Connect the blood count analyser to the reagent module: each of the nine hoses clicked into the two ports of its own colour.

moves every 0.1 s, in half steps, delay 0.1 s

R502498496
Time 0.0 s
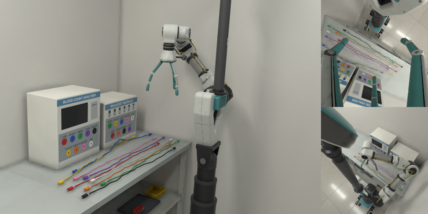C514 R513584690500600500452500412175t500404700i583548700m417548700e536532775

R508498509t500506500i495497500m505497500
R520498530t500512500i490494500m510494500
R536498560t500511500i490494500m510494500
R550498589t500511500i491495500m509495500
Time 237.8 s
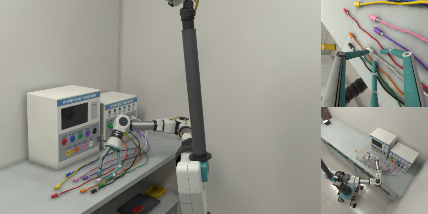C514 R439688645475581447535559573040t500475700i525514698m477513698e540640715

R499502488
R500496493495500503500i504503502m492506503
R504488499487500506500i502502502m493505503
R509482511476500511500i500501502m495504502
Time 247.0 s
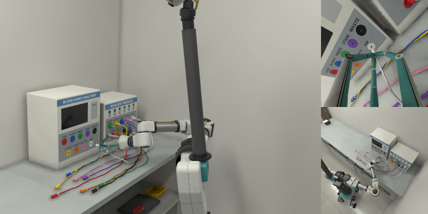C514 R427672711417531546534594498001t500496698i508505700m492501699e570639711

hold
R512496492499492498500
R522494483499484496500
R535492469500472493500
R541490453501460490500
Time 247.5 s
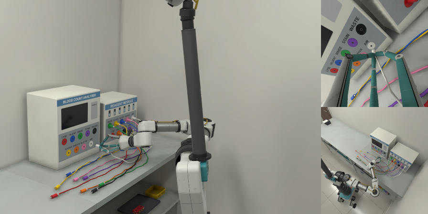C514 R429672710415532541536593500001t500496698i508505700m492501699e576638710

R538490441499454488500
R531490436499450488500t500505498i488493495m512496495e567466470
R522490432499450488500t500507498i487492494m514495495
R514492431499450488500t500508497i486491493m515494494
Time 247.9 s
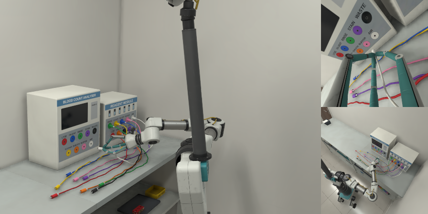C514 R434672701410538523541591508001t500496698i508505700m492501699e585635706

R509494431499450488500e512452489
R503494433498452489500e501484497
R500496435499452491500
R498498432498452489500
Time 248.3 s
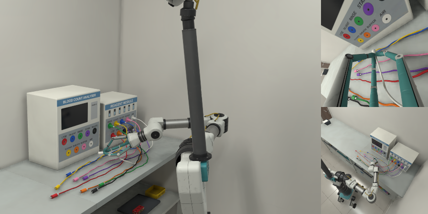C514 R436672688411545498544588519001t500497698i508505700m492501699e588628704

R496498426499448488500
R495498421499448488500t500506498i488493495m513496495
R495498421499448488500t500504499i490494496m511497497
R495500424499448488500
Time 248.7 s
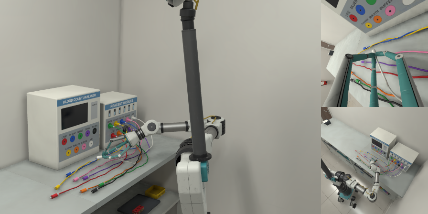C514 R436673676418551474543585530001t500497698i508505700m492501699e584634706

R495502424499448488500m511497496
R493504425499450488500t500502500i494497498m508498497
R490506425499450488500
R490506425499450488500
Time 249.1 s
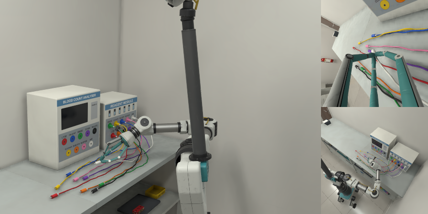C514 R436675663432556452539582541000t500497698i507503699m492502700e573638710

R490510425498450487500t500504499i492496497m510497497
R490514425498452487500t500505498i490495496m511496496
R490524420499458488500t500505498i489494496m512495496
R491534415501464490500t500505498m512495495
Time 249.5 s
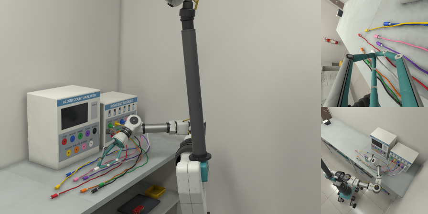C514 R435677649454560434531580551000t500497698i507504699m492502700e553641714

R495546424
R499552441501488497500
R500544464t500503499i492496497m510496497
R502530482i494496497m508496497
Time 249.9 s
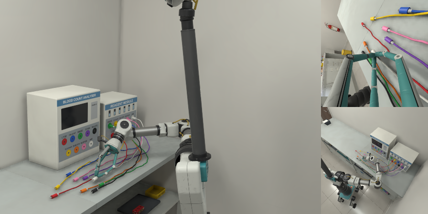C514 R434685637465561429527579555000t500497698i506504699m494503699e545643715

R500516493t500504498i492495496m510496496
R502510496t500507498i490496496m512497496
Rt500509497i489496496m513497495
Rt500510496i487496495m514496495
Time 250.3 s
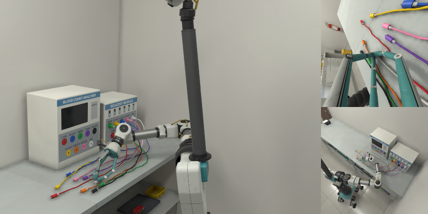C514 R434687636465561429526579555000t500495699i506500699m493499699e545643715

R501498497500500500500t500511496m515496495
hold
Rt500510496m514497495
Rt500509496
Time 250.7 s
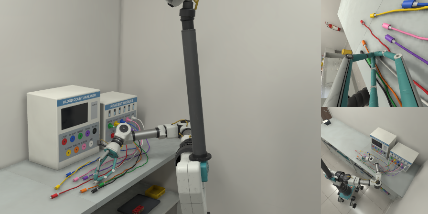C514 R434687636465560428526580555000t500495699i506501699m493500699e545643715

Ri488496495
R503498501t500508497m513497495
R507490510502500499500t500499499i496501498m505502497
R512482518t500486500i509508500m492510500
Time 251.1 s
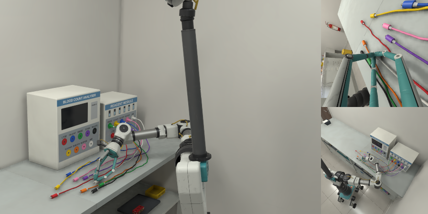C514 R434687636465560428526580555000t500495698i506501698m494500699e545643715

R516478528t500479501i517512501m483513501
R519476528502500499500t500482502
R514482522t500492501
R509488513502500499500m498501500
